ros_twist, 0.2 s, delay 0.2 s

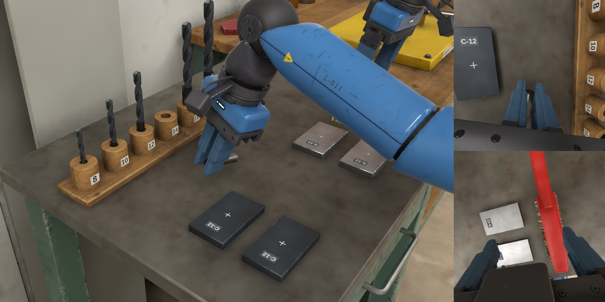R 504 -102 984, 24 6 -97, -7 -99 -8, 94. L 606 210 914, 30 13 -95, 94 -23 27, 13. Camera 239 667 1308, 50 -68 -54, -80 -61 3

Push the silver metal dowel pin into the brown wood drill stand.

right_twist: {linear: {x: 0.000, y: 0.000, z: 0.000}, angular: {x: 0.00, y: 0.00, z: 0.00}}
right_gripper: {position: 0.094}
left_twist: {linear: {x: 0.080, y: -0.049, z: 0.127}, angular: {x: 1.18, y: -0.98, z: -0.30}}
left_gripper: {position: 0.000}
